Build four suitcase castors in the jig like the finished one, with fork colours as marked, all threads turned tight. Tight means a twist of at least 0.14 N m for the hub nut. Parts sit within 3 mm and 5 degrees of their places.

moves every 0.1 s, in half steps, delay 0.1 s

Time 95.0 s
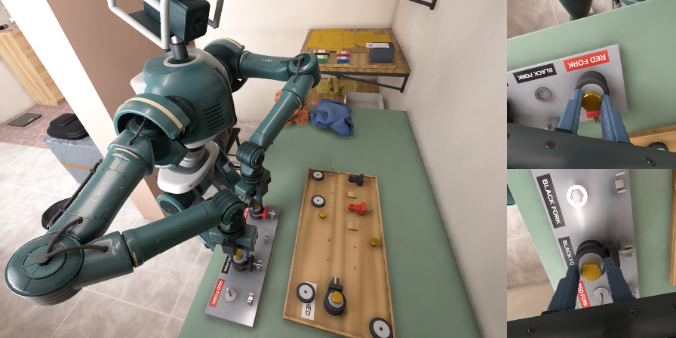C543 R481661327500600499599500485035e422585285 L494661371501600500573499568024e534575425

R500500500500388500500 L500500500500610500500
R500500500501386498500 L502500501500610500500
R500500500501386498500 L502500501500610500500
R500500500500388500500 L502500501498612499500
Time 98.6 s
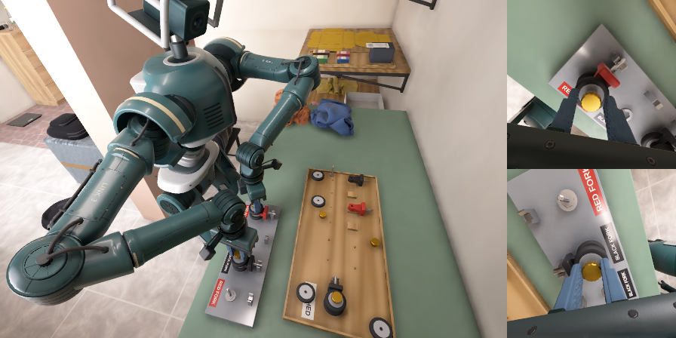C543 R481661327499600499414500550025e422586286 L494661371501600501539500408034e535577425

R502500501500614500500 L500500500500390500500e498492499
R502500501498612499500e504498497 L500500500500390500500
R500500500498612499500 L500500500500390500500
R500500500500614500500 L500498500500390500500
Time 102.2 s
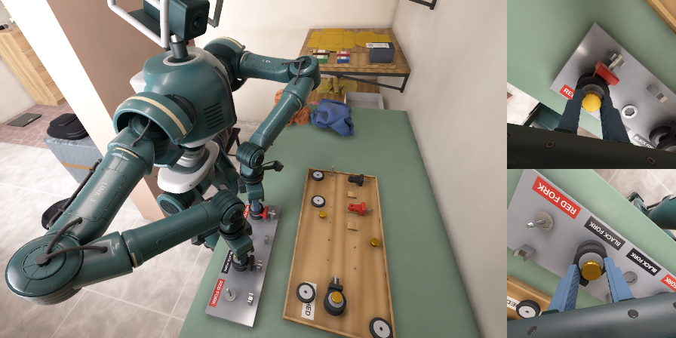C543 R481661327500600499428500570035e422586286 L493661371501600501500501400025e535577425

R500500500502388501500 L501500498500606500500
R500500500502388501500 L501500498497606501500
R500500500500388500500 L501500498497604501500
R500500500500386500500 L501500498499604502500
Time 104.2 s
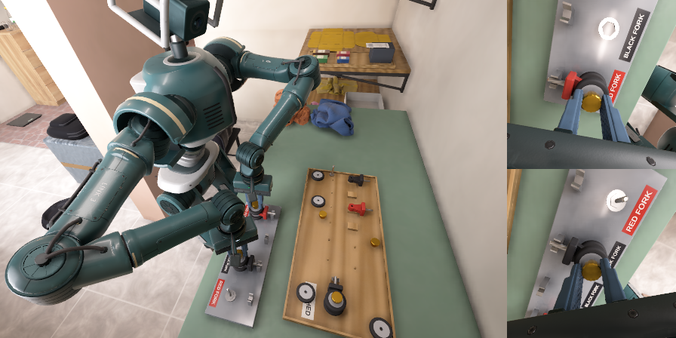C543 R481661327500600500404500472025e421586286 L494661371501600500402501521024e535577425

R500502500500614500500
R500502500500614500500
R502502501500614500500
R502502501500612500500
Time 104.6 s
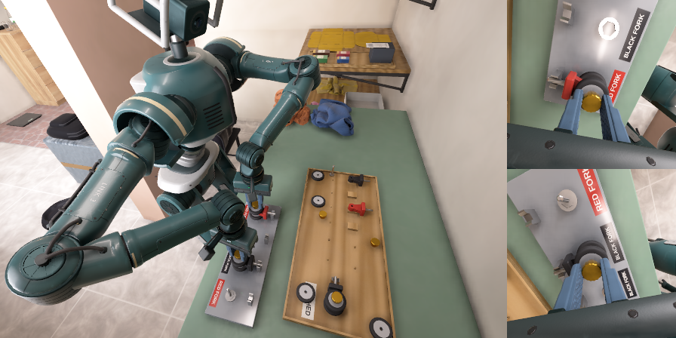C543 R481661327500600500414500551025e421586286 L494661371501600500402501521024e535577425

R502502501500612500500
R502502501500612500500
R502502501500614500500e502496496
R502502501500614500500
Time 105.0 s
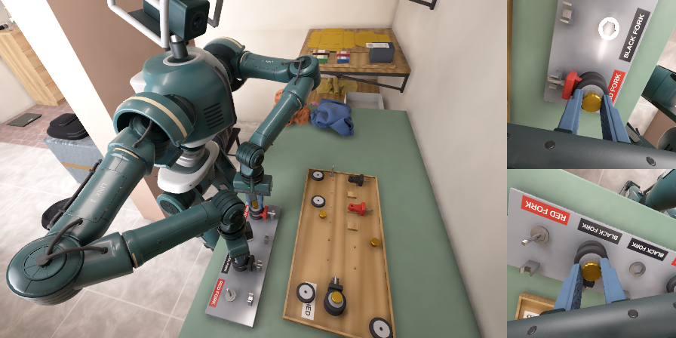C543 R481661327500600500477500597025e421587286 L494661371501600500402501521024e535577425

R502502501498614499500
R502502501498612499500
R500502500501612498500
R501502498501614498500
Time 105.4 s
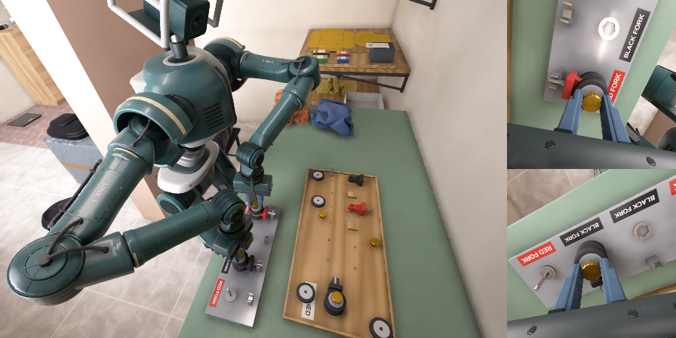C543 R481661327499600499554501584025e422586286 L494661371501600500402501521024e535577425

R503502499500614500500
R503502499500612500500
R501502498500612500500
R501502498498612499500
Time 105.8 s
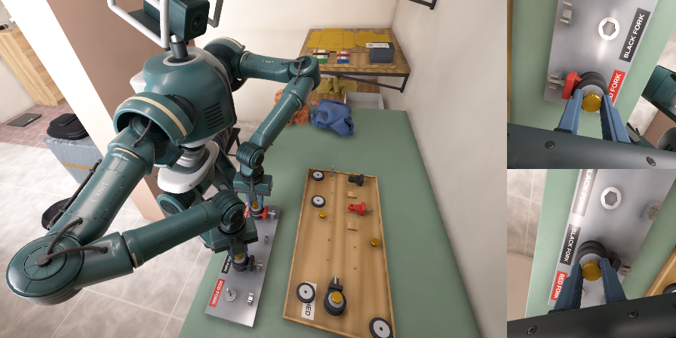C543 R481661327500600500600500509025e421586286 L494661371501600500402501521024e535577425

R500502500498600499500
R501502498500582500500
R501502498500548500500
R501502498500518500500
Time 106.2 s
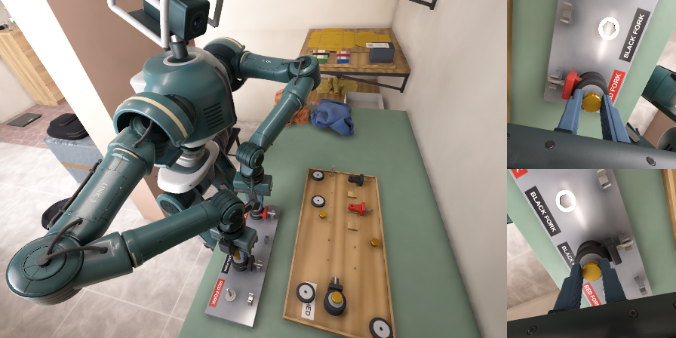C543 R481661328500600500587500451025e421587286 L494661371501600500402501521024e535577425

hold
hold
R500502500500484500510 L500500500500524500500
R500502500500464500500 L500500500500542500500
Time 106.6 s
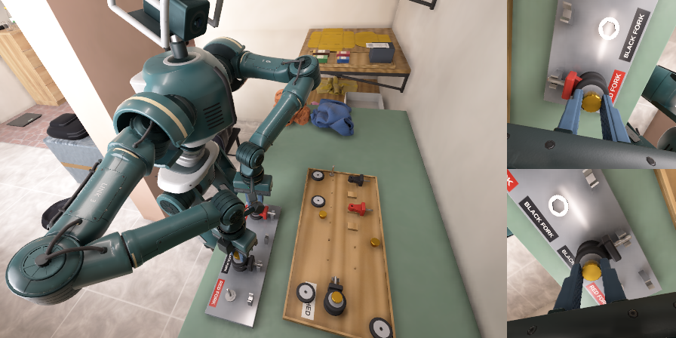C543 R481661327500600500583500444025e421587286 L494661371501600500402501522024e535577425

R500502500500432500500 L500500500500534500500
R501500498500404500500
R501500498500390500500 L500500500500504500500
R500500500500388500500
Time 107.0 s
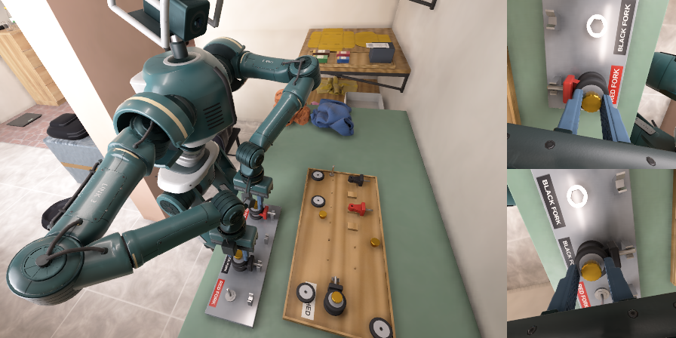C543 R481661327500600500599500484035e421587286 L494661371501600500408501539025e535577425

R499500502500388500500
R500500500500386500500
R500500500500386500500
R500500500501388498500
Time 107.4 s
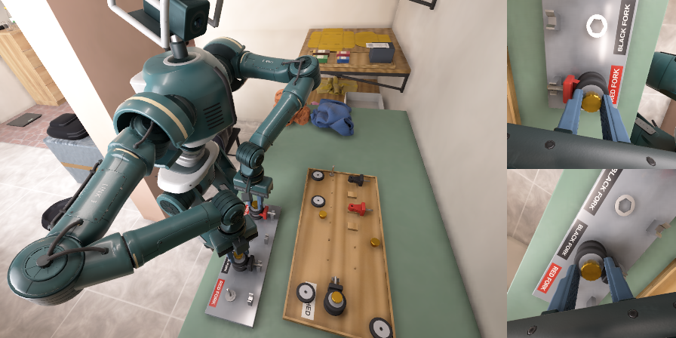C543 R481661327500600500580500560035e421587286 L494661371501600500408501539025e535577425

R500500500501388498500
R500500500500388500500
R500498500500386500500
R500500500500386500500
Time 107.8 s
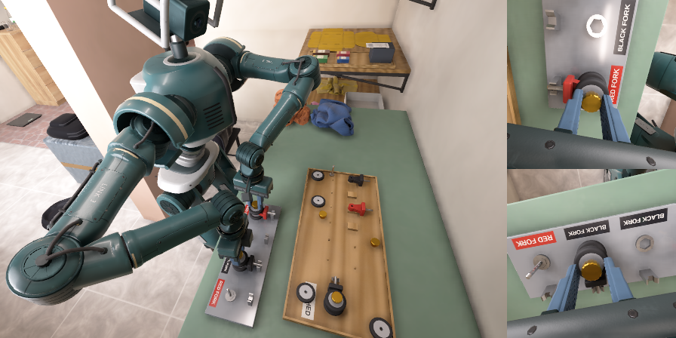C543 R481661327500600500502500600035e421587286 L494661371501600500408501539025e535577425

R500500500500388500500
R500500500500388500500
R500500500500386500500
R500500500500386500500
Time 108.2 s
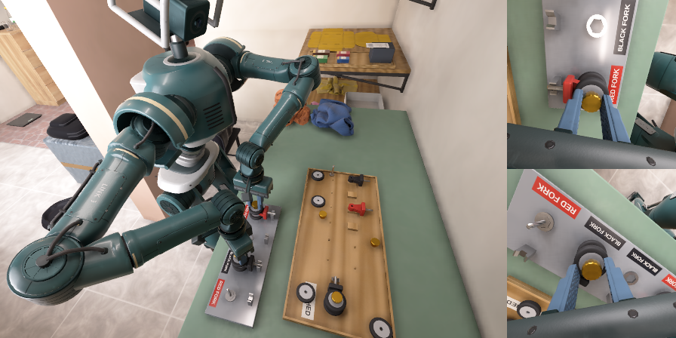C543 R481661327500600499429501570035e421587286 L494661371501600500408501539025e535577425

R500500500502388501500
R500500500502388501500
R500500500500388500500
R500500500500388500500e504496497
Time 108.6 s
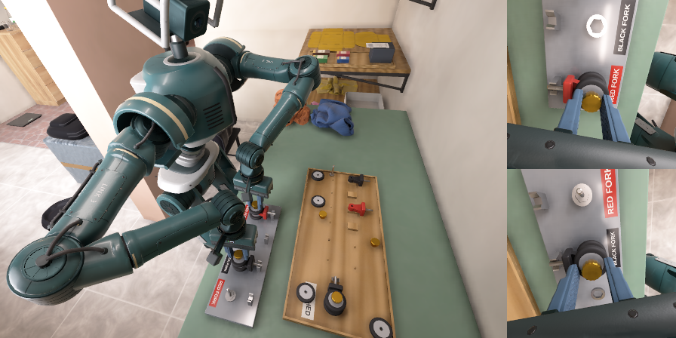C543 R481661327500600500400500507035e421587286 L494661371501600500408501539025e535577425

R500500500500386500500
R503500499500386500500
R500500500500388500500
R500500500500390500500
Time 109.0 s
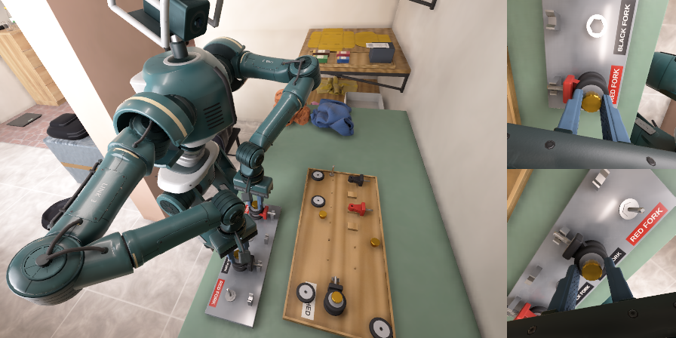C543 R481661327500600500426500433035e422587286 L494661371501600500408501539025e535577425

R500500500500400500500
R500500500500418500500
R500500500500452500500
R500500500500482500500
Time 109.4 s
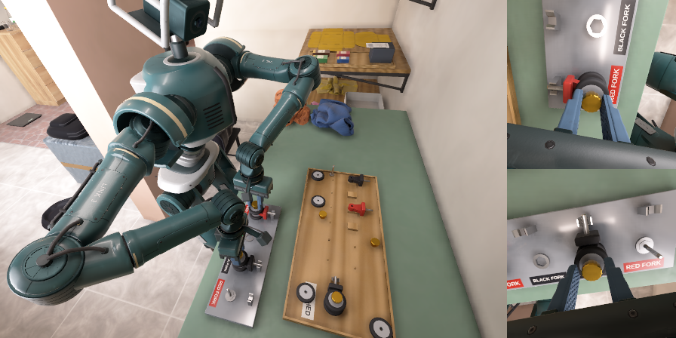C543 R481661327500600499487499401035e421587286 L494661371501600500408501539025e535577425

hold
hold
R500500500500516500477 L500500500500486500500
R500500500500536500500 L500500500500470500500
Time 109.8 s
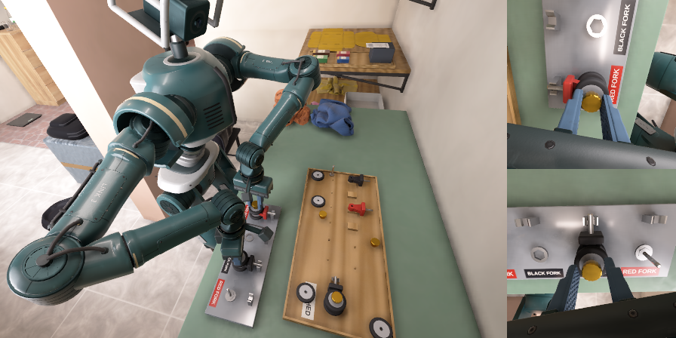C543 R481661327500600499494499400035e421587286 L494661371501600500408501538025e535577425

R500500500500566500500 L500500500500462500500
R500500500500592500500 L500500500500464500510
R500500500500604500500 L500500500500476500500
R500500500500606500500
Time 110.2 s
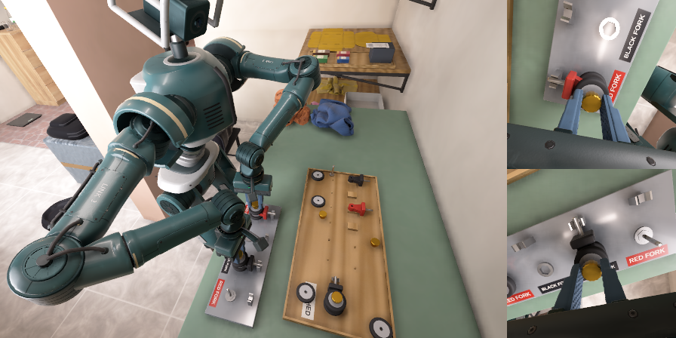C543 R481661327500600499446499416025e421587286 L494661371501600500401501514030e535577425

R500500500500608500500
R500500500500608500500 L500498500
R500500500500608500500 L500484500
R500500500500608500500 L502468501
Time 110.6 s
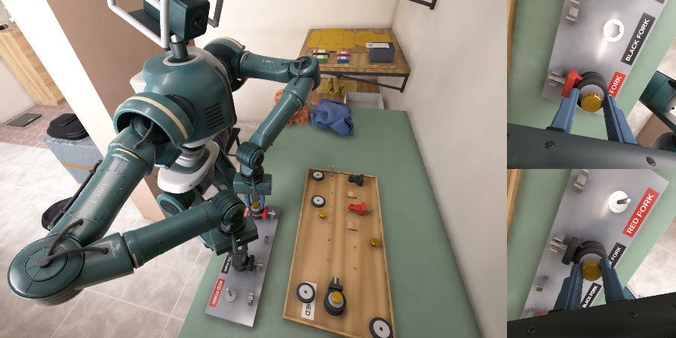C543 R481661327500600499405500468025e421587286 L493661371501600500401501513035e535577425

R499500502500608500500 L502460501
R501500503500608500500 L500462500
R502500501500606500500e502494496 L500476500
R502502501501606498500
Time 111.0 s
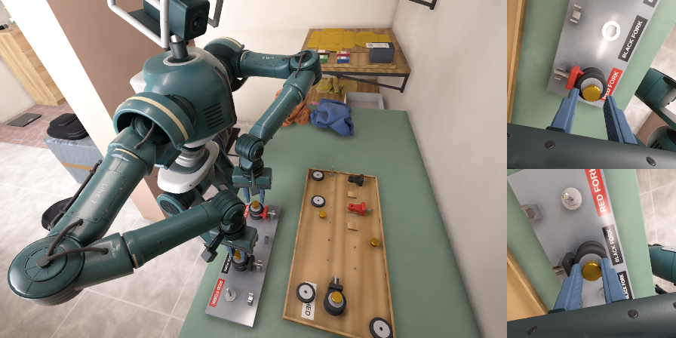C543 R481661327499600500410500543025e421587286 L494654371501600500401501513035e535573427

R502502501501608498500
R502502501498608499500
R502502501500608500500
R502502501500608500500
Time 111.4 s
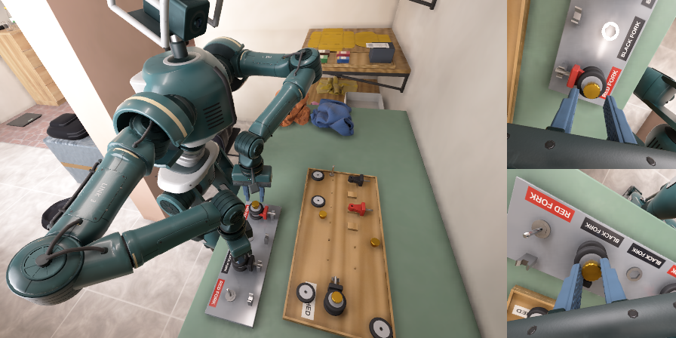C543 R481661327500600500465500594025e422587286 L494653371501600500401501513035e535572427

R500502500501608498500
R500502500498608499500
R502502501498608499500
R503502499500608500500
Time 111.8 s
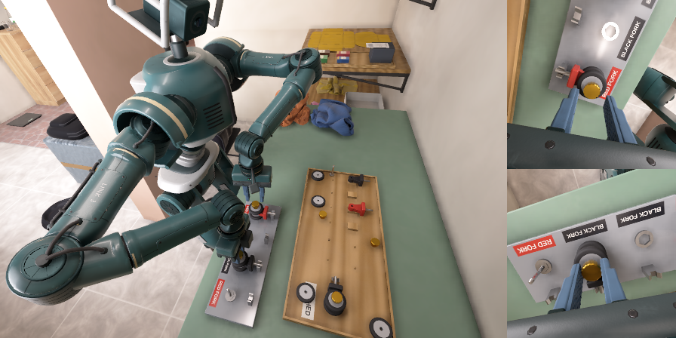C543 R481661327500600500540500592025e421587286 L494653371501600500401501513035e535572427

R501502498500608500500
R501502498500608500500
R500502500498608499500
R500502500500608500500
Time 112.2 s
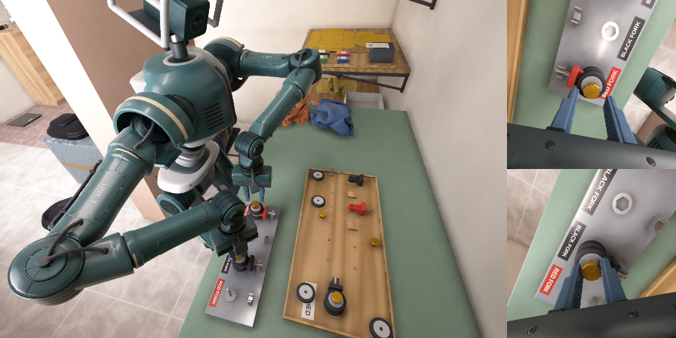C543 R481661327500600500595500530025e421587286 L494653371501600500401501513035e535572427

R500502500500600500500
R501500498500582500500
R500500500500550500500
hold
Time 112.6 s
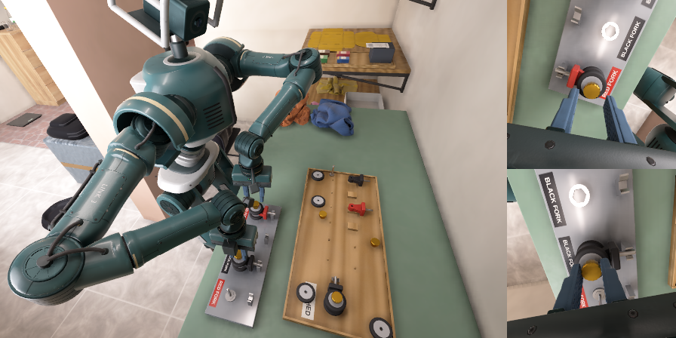C543 R481661327500600500596500473025e421587286 L494653371501600500401501513035e535572427

hold
hold
R500500500500524500500
R500500500500542500500
